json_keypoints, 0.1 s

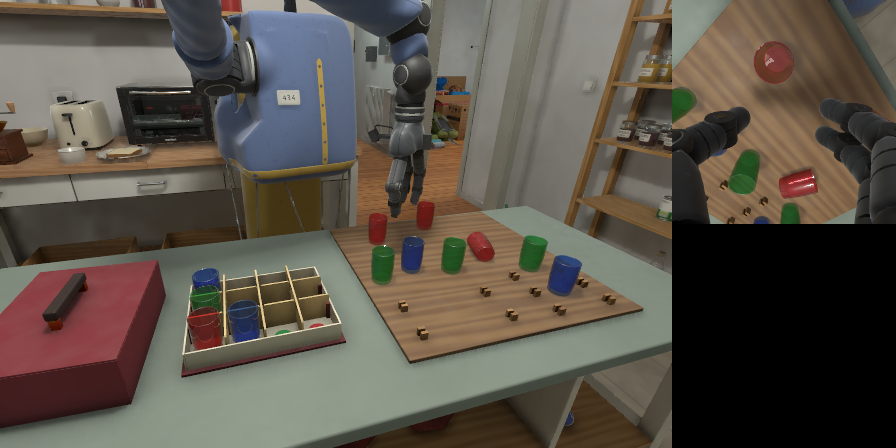R 587 66 118, 1 0 -100, -60 80 -1, 67, tips 0 -45 176, 15 44 178, -15 44 178. Base. Camera 1199 -387 404, -82 39 -42, 42 91 1
{"arm": {"points": [585.0, 65.8, 237.7, 612.7, 31.3, 117.9, 560.5, 101.0, 117.4], "thumb": [0.0, -45.4, 176.2], "index": [15.2, 44.2, 177.9], "middle": [-15.2, 44.2, 178.0]}, "base": [0.0, 0.0, 0.000]}

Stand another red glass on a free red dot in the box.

{"arm": {"points": [564.7, 112.7, 237.9, 592.5, 78.7, 117.9, 539.9, 148.7, 117.9], "thumb": [0.0, -45.7, 176.3], "index": [15.2, 44.6, 177.9], "middle": [-15.2, 44.6, 178.0]}}
